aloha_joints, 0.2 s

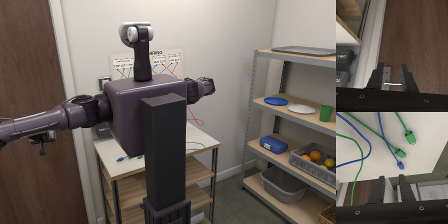R joints 74 57 -96 106 -44 9 52, 459 -106 118, 7 59 -80, -99 11 0, 26. L joints 86 103 -107 125 -22 -12 86, 484 367 211, 74 -18 -65, 23 97 -1, 31. Torso joints 784. Base. Camera -783 367 792, 81 -46 -36, -50 -87 -2
[1.500, 1.805, -1.862, 2.185, -0.376, -0.209, 1.502, 0.28, 1.291, 1.000, -1.673, 1.848, -0.772, 0.157, 0.906, 0.23, 0.784, 0.000, 0.000, 0.000]

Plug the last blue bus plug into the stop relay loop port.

[1.501, 1.806, -1.862, 2.185, -0.376, -0.208, 1.502, 0.28, 1.336, 0.852, -1.731, 1.763, -0.812, 0.196, 0.835, 0.23, 0.784, 0.000, 0.000, 0.000]
